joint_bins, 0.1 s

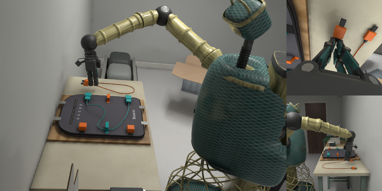R joints 117 24 59 89 121 79 35, 780 -56 54, -12 -4 -99, 31 -95 0, 8. Torso joints 473. Camera 196 1228 781, 19 -85 -49, -95 -28 12

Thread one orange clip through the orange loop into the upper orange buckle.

132 128 130 132 134 135 131 0 128
